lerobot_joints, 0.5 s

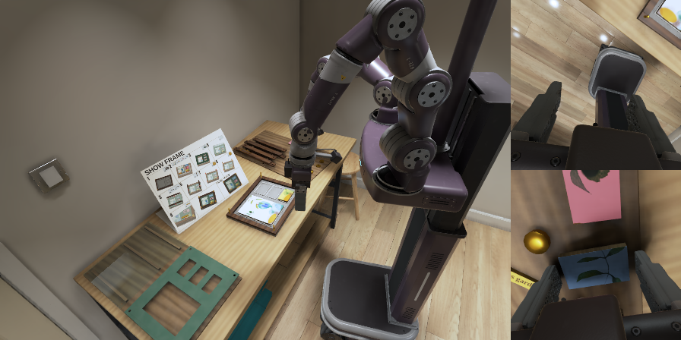R joints 38 63 30 68 0 19 -12, 392 -446 27, 0 0 -100, -43 -90 0, 88. L joints 17 3 17 129 0 29 -11, 316 266 320, 2 0 -100, 11 -99 0, 78. Torso joints 841. Base. Camera 225 854 870, 28 -75 -60, -95 -29 -9
{"right_j1.pos": 37.8, "right_j2.pos": 62.7, "right_j3.pos": 29.9, "right_j4.pos": 68.3, "right_j5.pos": 0.0, "right_j6.pos": 19.2, "right_j7.pos": -12.4, "right_grip.pos": 94, "left_j1.pos": 17.2, "left_j2.pos": 2.8, "left_j3.pos": 17.4, "left_j4.pos": 129.3, "left_j5.pos": 0.3, "left_j6.pos": 29.4, "left_j7.pos": -10.9, "left_grip.pos": 83, "t1.pos": 841.3, "forward.pos": 0.0, "left.pos": 0.0, "turn_left.pos": 0.0}

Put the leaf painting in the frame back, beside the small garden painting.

{"right_j1.pos": 37.9, "right_j2.pos": 62.8, "right_j3.pos": 30.1, "right_j4.pos": 68.3, "right_j5.pos": 1.0, "right_j6.pos": 18.6, "right_j7.pos": -13.4, "right_grip.pos": 73, "left_j1.pos": 17.1, "left_j2.pos": 2.8, "left_j3.pos": 17.4, "left_j4.pos": 129.3, "left_j5.pos": 0.3, "left_j6.pos": 29.4, "left_j7.pos": -10.9, "left_grip.pos": 83, "t1.pos": 841.2, "forward.pos": 0.1, "left.pos": -0.1, "turn_left.pos": 0.0}
